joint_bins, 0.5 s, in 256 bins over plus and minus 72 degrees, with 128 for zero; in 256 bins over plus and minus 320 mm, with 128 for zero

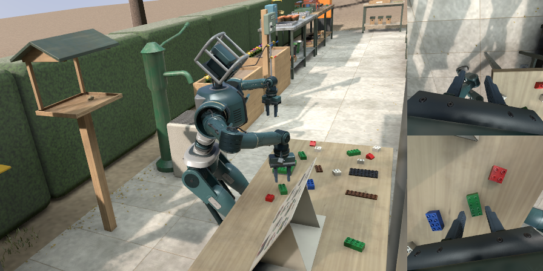R joints 102 64 -116 124 -94 74 -47, 367 -260 66, 0 0 -100, -96 -28 0, 45. L joints 114 114 -106 135 -92 101 -92, 232 426 133, -1 0 -100, 91 -42 -1, 45. Torso joints 299. Base. Camera 538 -1749 917, -31 87 -38, 95 29 -10

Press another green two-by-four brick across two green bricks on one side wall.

118 125 125 124 119 119 130 103 128 128 128 128 128 128 128 104 128 128 128 128
